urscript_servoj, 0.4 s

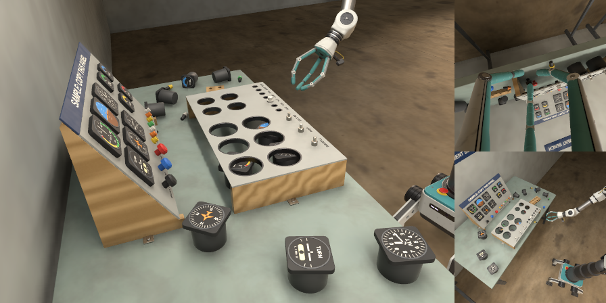R joints 64 76 -120 99 -36 -25 91, 563 -418 868, 76 5 -65, 48 63 61, 32, tips 0 -22 200, 20 11 199, -20 11 199. Torso joints 486. Base. Camera 1347 614 1392, -35 -77 -53, -89 45 -8
servoj([1.1209, 1.3250, -2.0863, 1.7270, -0.6317, -0.4281, 1.5840])
rq_move(208)
set_thumb([0.000, -0.022, 0.200])
set_index([0.020, 0.011, 0.199])
set_middle([-0.020, 0.011, 0.199])
set_torso([0.486])
set_base([0.000, 0.000, 0.0000])

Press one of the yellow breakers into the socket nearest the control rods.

servoj([1.0631, 1.1347, -2.0632, 1.5422, -0.9697, -0.5231, 1.5516])
set_index([0.019, 0.011, 0.199])
set_middle([-0.020, 0.011, 0.200])
set_base([0.000, 0.000, 0.0001])
